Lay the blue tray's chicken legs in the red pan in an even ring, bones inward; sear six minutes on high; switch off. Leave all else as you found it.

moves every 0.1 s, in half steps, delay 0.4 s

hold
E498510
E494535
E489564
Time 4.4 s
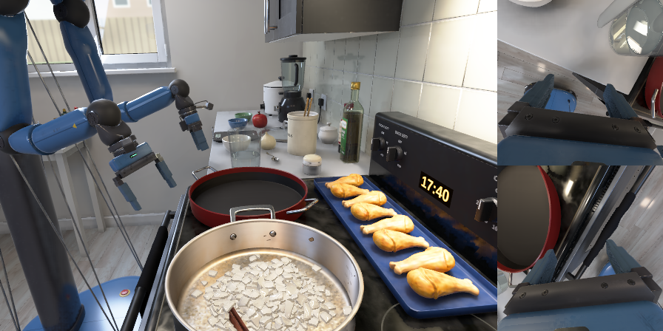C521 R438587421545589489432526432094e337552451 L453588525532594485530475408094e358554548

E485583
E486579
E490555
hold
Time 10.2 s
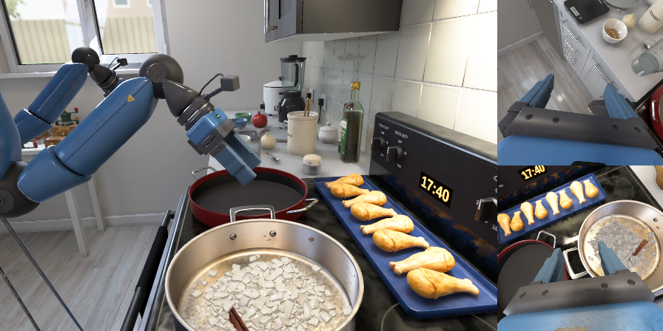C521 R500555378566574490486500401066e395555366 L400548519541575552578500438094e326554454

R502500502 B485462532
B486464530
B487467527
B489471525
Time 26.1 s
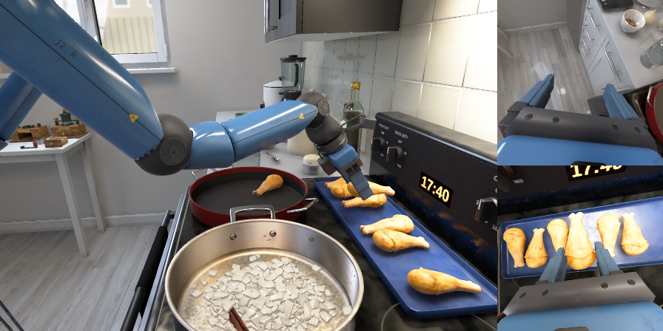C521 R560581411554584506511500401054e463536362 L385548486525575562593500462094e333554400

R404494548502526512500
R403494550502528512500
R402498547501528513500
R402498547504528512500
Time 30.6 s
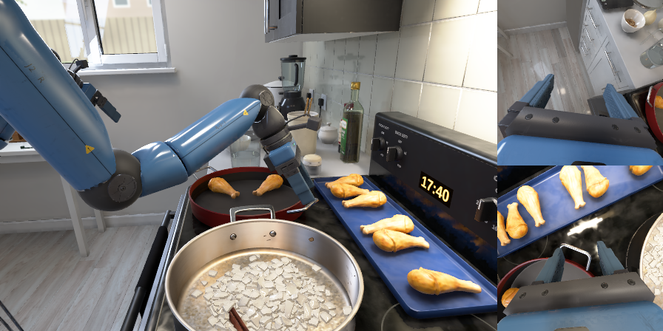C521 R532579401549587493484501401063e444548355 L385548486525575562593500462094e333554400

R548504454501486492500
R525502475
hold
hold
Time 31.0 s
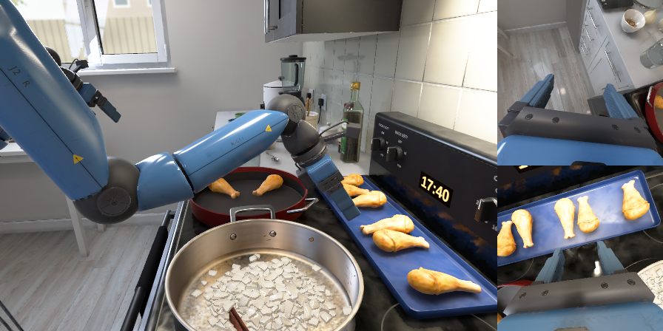C521 R549580385557582501502500400063e447549347 L385548486525575562593500462094e333554400

hold
hold
R500500500
R506508500500498500500
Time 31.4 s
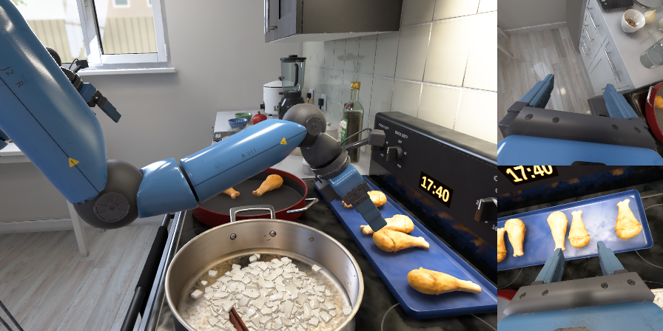C521 R555580378559580505509500400063e448548345 L385548486525575562593500462094e333554400

R519524501
R528534500501496498500
R532538502
R527536502
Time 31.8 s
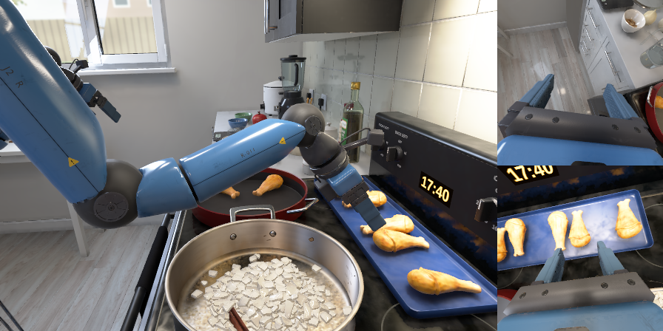C521 R555580378559580505508500400063e448548345 L385548486525575562593500462094e333554400

R523528502
R518522498
R515518495
R515518495
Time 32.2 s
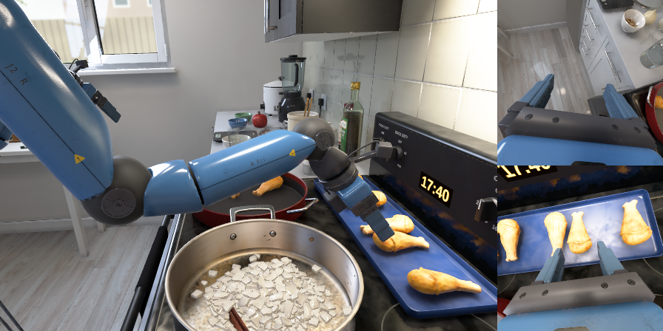C521 R560587379560580507511500401063e451547345 L385548486525575562593500462094e333554400

R516520498498498499500
R513516501
R506508500500500500500
hold
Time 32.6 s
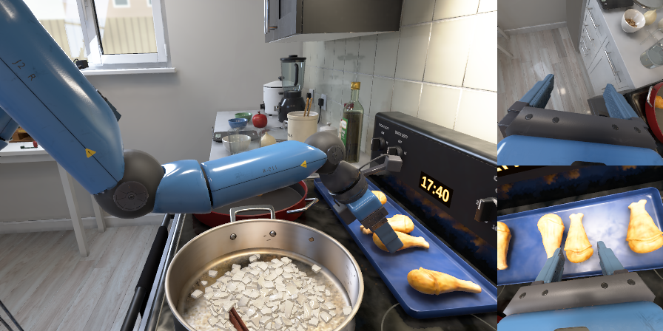C521 R565593379560580507511500401063e455545346 L385548486525575562593500462094e333554400

hold
R498498499500500500496
hold
hold
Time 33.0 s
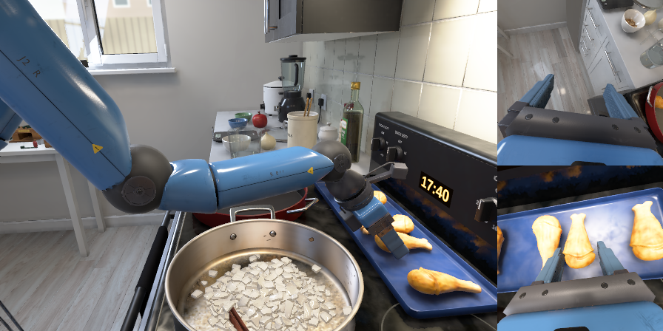C521 R568596378560580506511499401063e458544347 L385548486525575562593500462094e333554400

hold
R500500500500500500496
hold
R498500499500500500496
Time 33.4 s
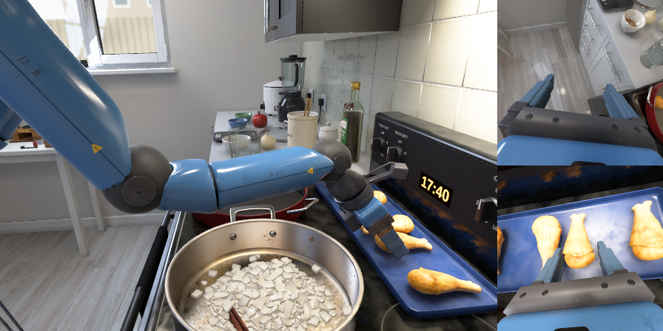C521 R568596378560580506511500401063e458544347 L384548486525575562593500462094e333554400

hold
R498492499500500500496
R498478499
R496458500500500500506
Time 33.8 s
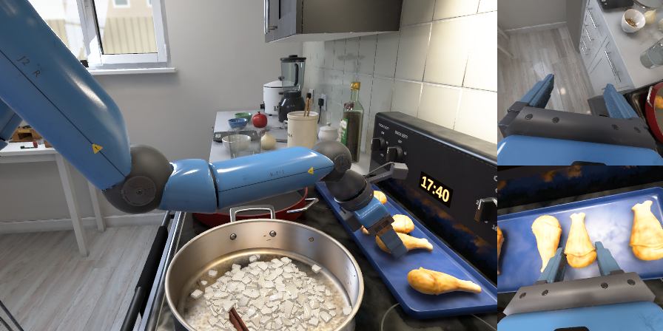C521 R568596378560580506511500401056e458544347 L385548486525575562593500462094e333554400

R492442499
R492440499
R494452500
R496470500
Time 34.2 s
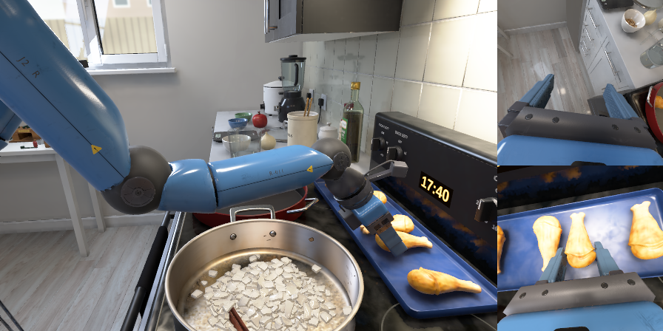C521 R567594378560580506511500401054e457544347 L385548486525575562593500462094e333554400

hold
R500496500
hold
hold
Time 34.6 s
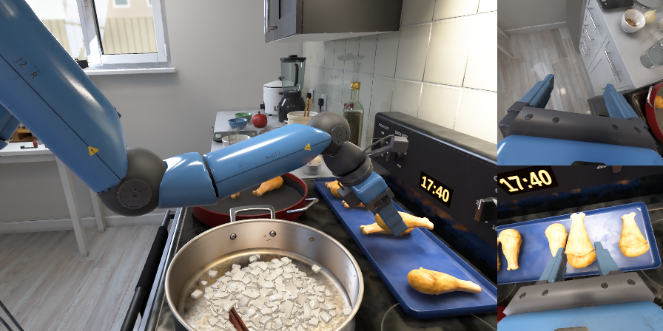C521 R566583378560580506511500401053e456545346 L384548486525575562593500462094e333554400

R478492513
R452486529502502501500
R428482541502504501500
R415478548
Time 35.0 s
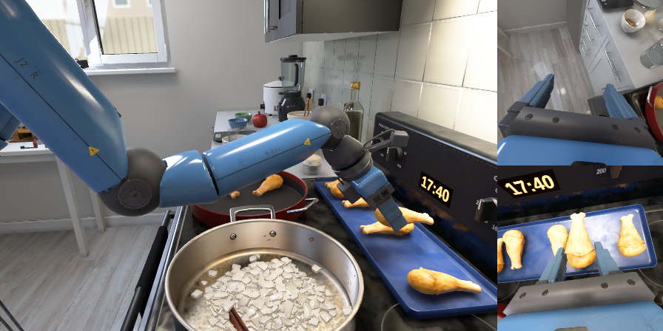C521 R565581378560580506511499401053e456545346 L385548486525575562593500462094e333554400

R409480552500502504500
R408482554502504507500
R409488557502502507500
R407494556501500509500
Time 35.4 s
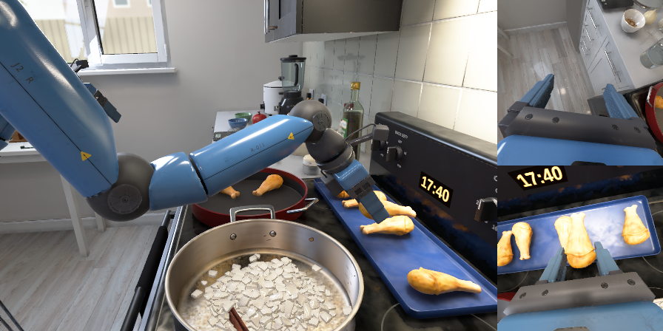C521 R556579384560580506510500400053e450547347 L385548486525575562593500462094e333554400

R405498555500500511500
R405502555499500513500
R405506557499500513500
R405508557499498514500
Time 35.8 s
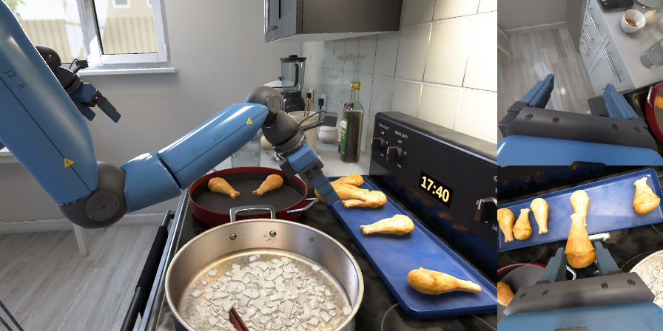C521 R536575396557582506508501400053e440550348 L384548486525575562593500462094e333554400

R405510555500498515500
R405510557500498515500
R405510557500498515500
R405510555499498514500
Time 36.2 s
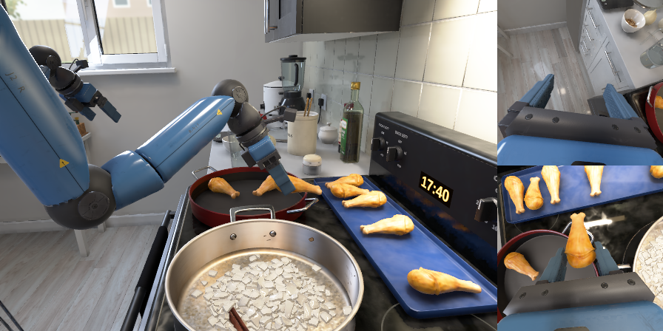C521 R515575408550586506508502400053e434552350 L385548486525575562593500462094e333554400

R405512555499498514500
R406514553499500513500
R412522549500502511500
R422534540498502510500
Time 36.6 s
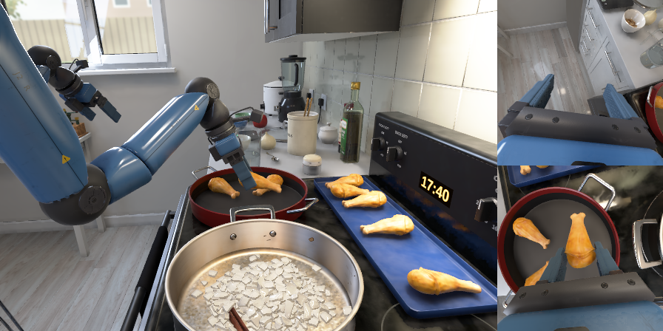C521 R494577420540591506509503400053e430551353 L385548486525575562593500462094e333554400

R446552524497500507500
R471564508496500505500
R489560500
R498544499499500502510
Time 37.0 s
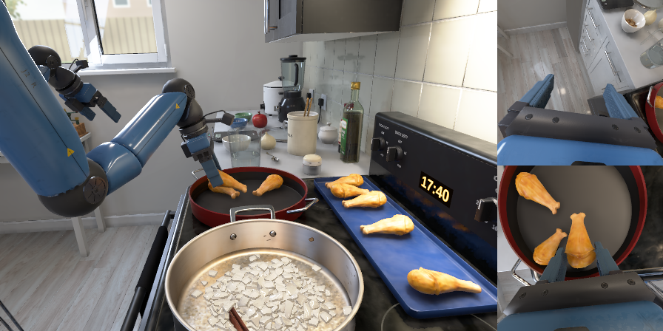C521 R474581432532595505509502400053e427551358 L385548486525575562593500462094e333554400

R499522497
R501506498
hold
hold
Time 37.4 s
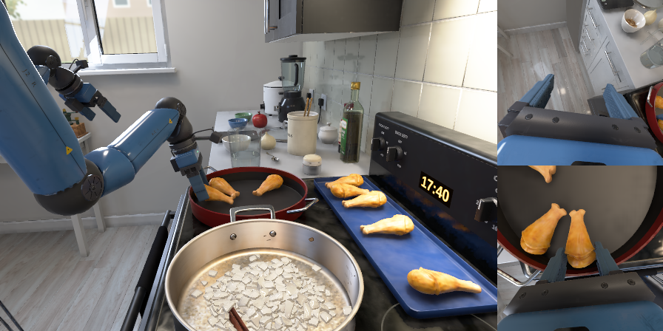C521 R466594435528596502508500400053e425551359 L384548486525575562593500462094e333554400

hold
hold
R504474500501500498500
R514450497501500496500
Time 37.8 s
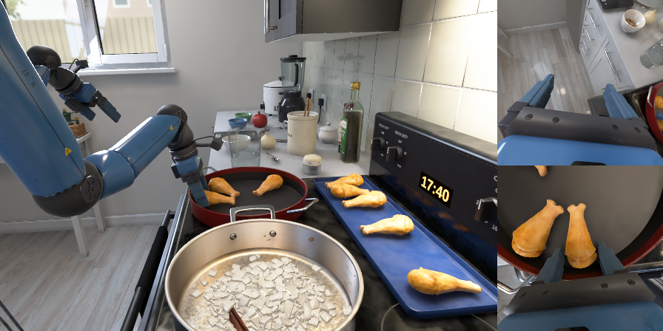C521 R466597435528596502508500400063e425551358 L385548486525575562593500462094e333554400

R539448487500500494500
R566456474499500491504
R587470465500500489500
R595486460501502487500
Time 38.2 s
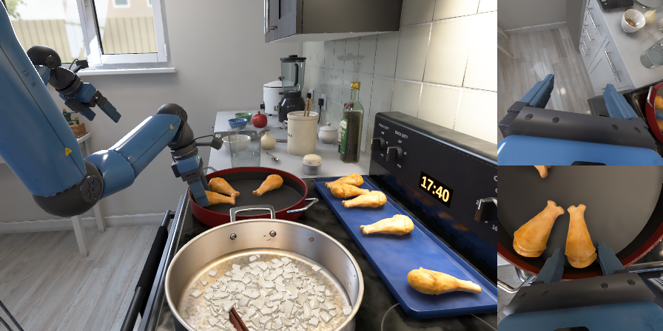C521 R466594435528596503508500400063e425551358 L385548486525575562593500462094e333554400

R596492458501502487500
R595488460501502487500
R595484460501502487500
R595484460501500487500
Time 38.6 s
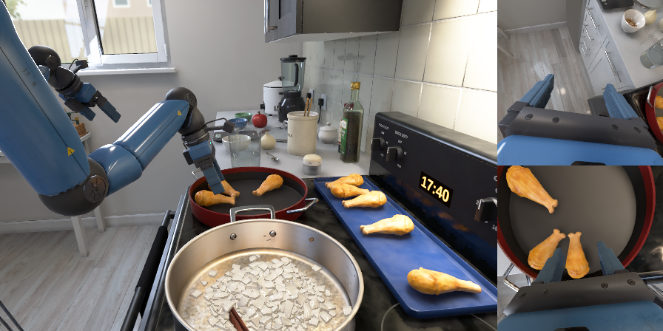C521 R479585430534594503508500400063e428551358 L384548486525575562593500462094e333554400

R595484460500500489500
R595484460500502489500
R595486460501502487500
R595490460501502487500
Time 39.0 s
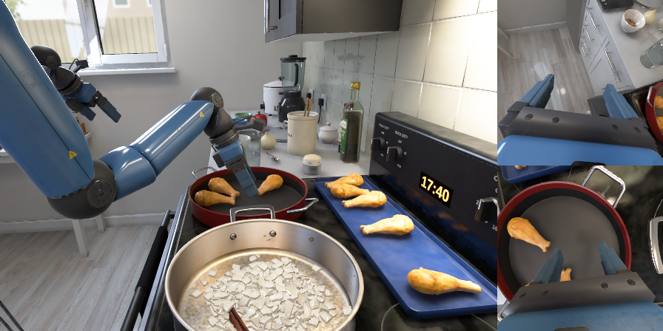C521 R501583421542591503507500400067e433550356 L385548486525575562593500462094e333554400

R595492460500502489500
R595494460500500489500
R597496461501500487500
R595500460503502488500
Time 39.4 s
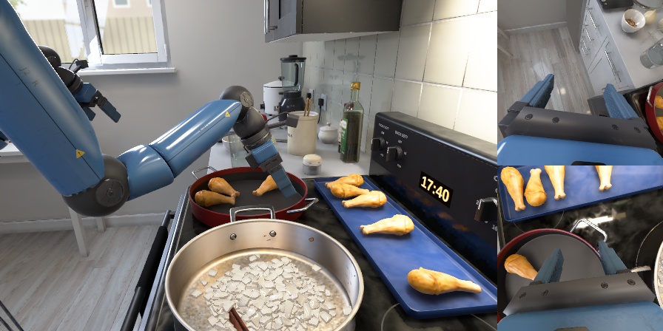C521 R522579412550587503506500400067e439549355 L385548486525575562593500462094e333554400

R595504460503502488500
R593506461501500487500
R577506468502500490500
R556506477501502492500
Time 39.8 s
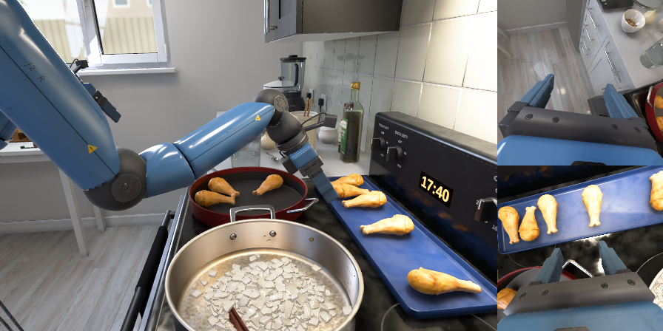C521 R543578403557582503505499400067e447546355 L385548486525575562593500462094e333554400

R530502490
R507500498
R499498502
hold
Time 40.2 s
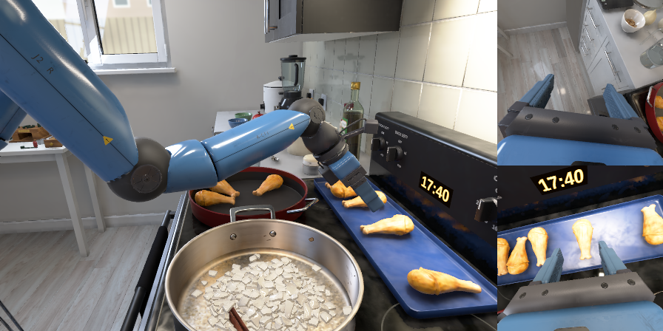C521 R563580395563578503505500400067e457543354 L385548486525575562593500462094e333554400

hold
hold
R515520500500498500500
R530538499500496500500
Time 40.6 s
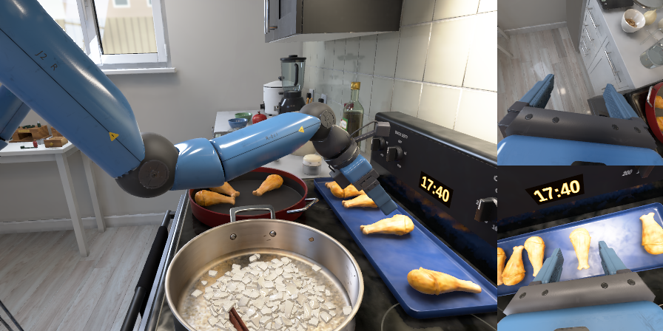C521 R567580393565576502504500400067e459541354 L385548486525575562593500462094e333554400

R537542499
R534540501
R530536501
R523530501499498502500
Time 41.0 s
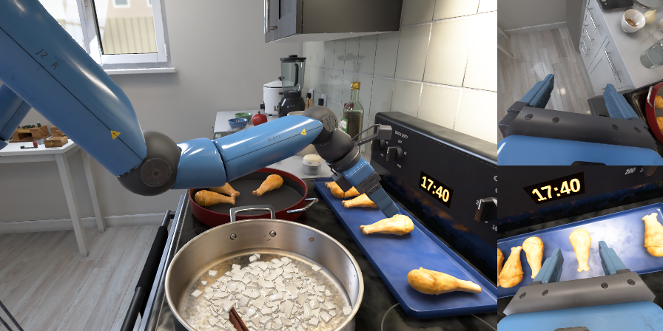C521 R569583393565576503505500400067e460541354 L384548486525575562593500462094e333554400

R522526500
R521524502
R513514501
hold
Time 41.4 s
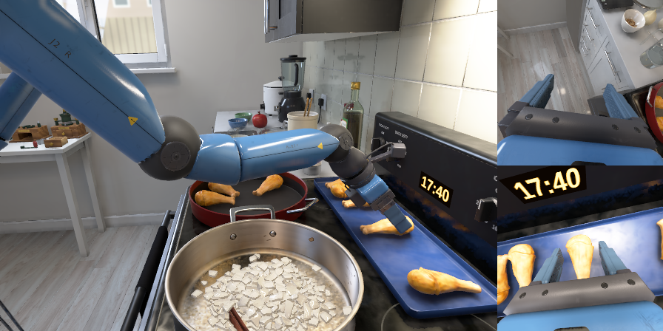C521 R577592393564577504506500400067e467536356 L385548486525575562593500462094e333554400

hold
R498500499500500500496
hold
hold
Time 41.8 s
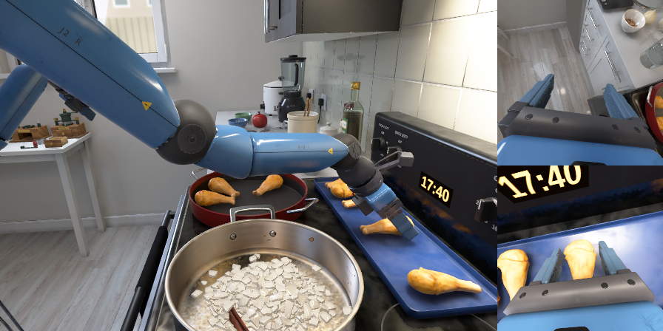C521 R580596394564577504506500400067e473530358 L385548486525575562593500462094e333554400

R500498500500500500496
hold
R500500500500500500496
hold
R498500499500500500496
